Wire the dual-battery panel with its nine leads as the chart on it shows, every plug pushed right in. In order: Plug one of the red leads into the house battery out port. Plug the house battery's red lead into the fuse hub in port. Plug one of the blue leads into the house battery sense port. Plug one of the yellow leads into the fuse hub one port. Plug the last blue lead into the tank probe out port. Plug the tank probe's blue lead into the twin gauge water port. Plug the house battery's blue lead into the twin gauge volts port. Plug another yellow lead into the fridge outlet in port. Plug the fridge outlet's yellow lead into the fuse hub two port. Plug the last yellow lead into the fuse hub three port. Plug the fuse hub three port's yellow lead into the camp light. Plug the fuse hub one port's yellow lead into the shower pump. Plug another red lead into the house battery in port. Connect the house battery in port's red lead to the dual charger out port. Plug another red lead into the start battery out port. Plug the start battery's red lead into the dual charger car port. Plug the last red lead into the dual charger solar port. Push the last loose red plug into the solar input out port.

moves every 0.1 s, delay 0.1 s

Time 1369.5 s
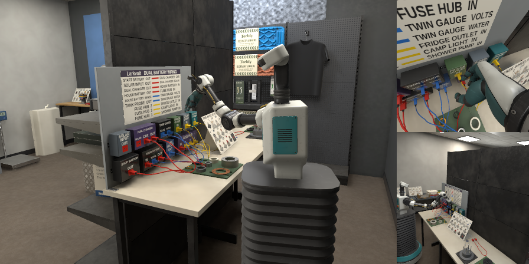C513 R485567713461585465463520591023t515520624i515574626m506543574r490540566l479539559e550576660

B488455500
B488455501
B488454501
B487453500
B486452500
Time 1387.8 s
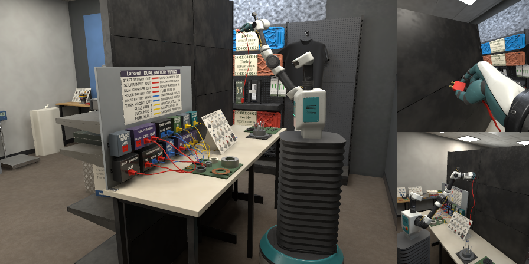C513 R585431855417542537513450586010t516528624i515562625m507545563r490543556l478541551e637495783

B512543500
B512547500
B513551500
B514554500
B516557500
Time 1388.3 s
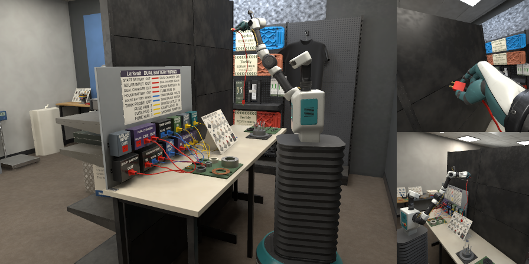C513 R574431833417542537513450586010t516528624i515562625m507545563r490543556l478541551e626495762

B516560500
B517563500
B517566499
B518568499
B518568500
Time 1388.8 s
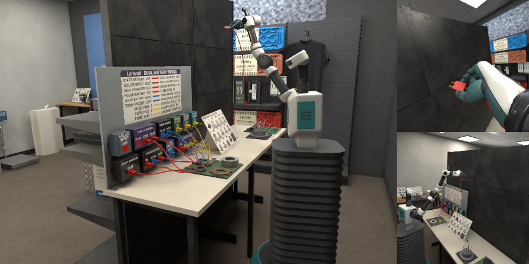C513 R559432804417542537513450586010t516528624i515562625m507545563r490543556l478541551e611495732

B519571500
B519573500
B520574500
B520574500
B520574500
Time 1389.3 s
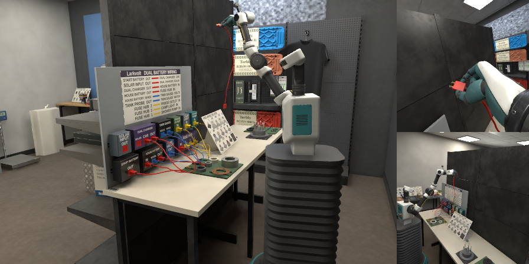C513 R542431769417542537513450586010t516528624i515562625m507545563r490543556l478541551e593495697

B520575500
Rt501530488i505473489 B520576500
B520575500
B520574500
B519573500
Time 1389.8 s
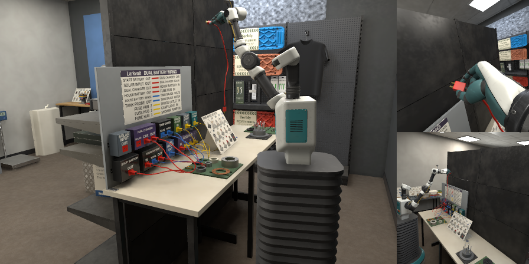C513 R523431732417542537513450586010t514528624i515563625m507545563r490543556l478541551e575495661

B519572500
B519570500
Rt504528489i505471487 B519569500
B518569499
B517566499
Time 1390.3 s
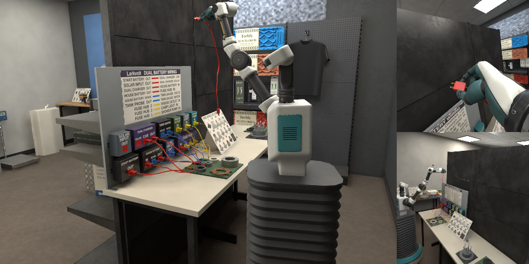C513 R505432698417542537513450586010t513529624i516563625m507545563r490543556l478541551e557495626

B517564500
B516561500
Rt506528489i502472487 B515557500
B515554500
B514552500
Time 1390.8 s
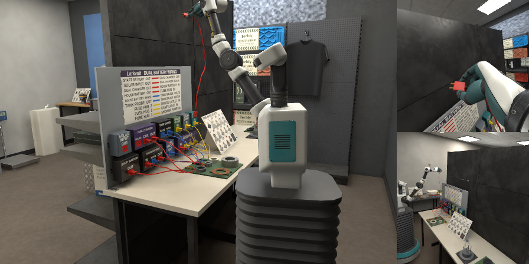C513 R490431666417542537513450585010t513529623i518563625m507545563r490543556l478541551e542495595

B513548500
B512544500
B511541500
B509537500
Rt506529489 B509533500
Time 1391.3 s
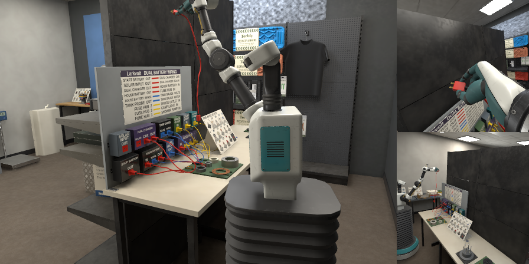C513 R478431643417542537513450586010t514529624i517563625m507545563r490543556l478541551e530495572

B508528500
B506524500
B505520500
B504516500
B503512500
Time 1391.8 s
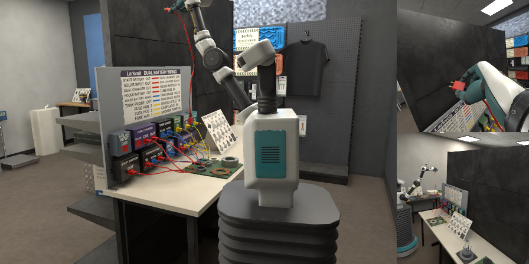C513 R471432630417542537513450586010t517528624i517563625m507545563r490543556l478541551e523495559

B502507500
hold
hold
hold
hold
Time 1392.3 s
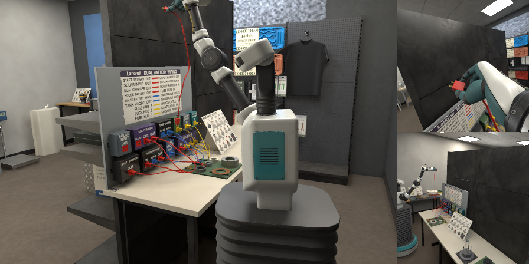C513 R470431627417542537513450586010t517528624i517563625m507545563r490543556l478541551e522495556

hold
hold
hold
hold
hold
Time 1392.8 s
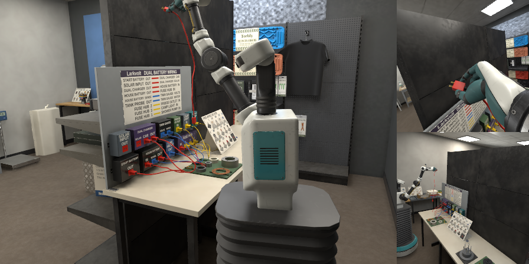C513 R470431627417542537513450586010t517528624i517563625m507545563r490543556l478541551e522495555

hold
hold
hold
hold
hold
